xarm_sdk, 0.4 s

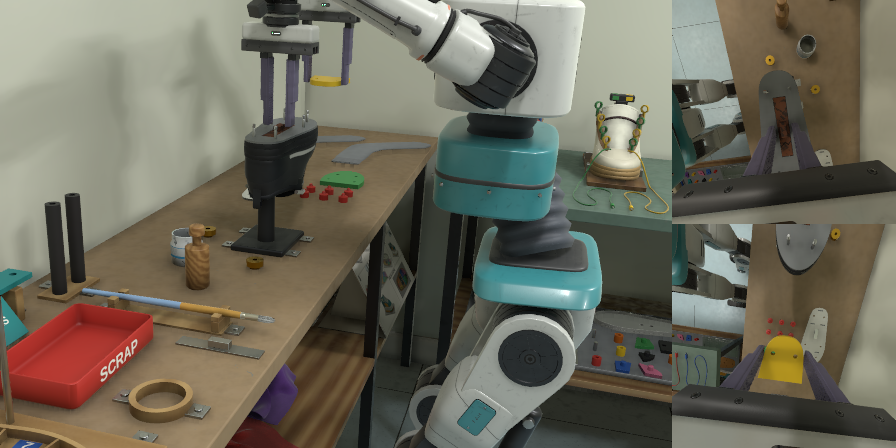R 432 -277 263, 0 0 -100, 100 1 0, 72. L 433 17 225, 0 0 -100, 100 0 0, 30. Base. Camera -19 1282 485, 24 -91 -32, -96 -27 4
right.set_servo_cartesian([431.8, -277.4, 262.8, -180.0, -0.1, 90.4])
right.set_gripper_position(477)
left.set_servo_cartesian([432.6, 17.1, 224.7, 179.9, 0.1, 90.3])
left.set_gripper_position(199)
base.move(0.0, 0.0, 0.0)

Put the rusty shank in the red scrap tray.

right.set_servo_cartesian([431.7, -277.3, 262.9, -180.0, -0.1, 90.4])
right.set_gripper_position(437)
left.set_servo_cartesian([432.0, 17.7, 216.1, 179.9, 0.1, 89.7])
left.set_gripper_position(0)
